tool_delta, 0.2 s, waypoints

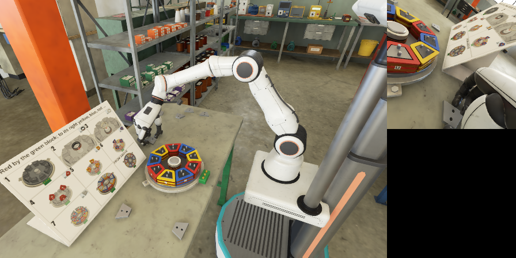R -209 662 822, -2 100 -2, -59 -2 -80, 24, tips 23 34 155, 24 96 156, 9 62 105, -14 57 93, -31 56 84. Base. Camera 660, 0 58 81, 100 0 0

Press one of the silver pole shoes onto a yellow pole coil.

R500500501499499500494t501505500i501497500m500500500r500500500l500500500 B500500500
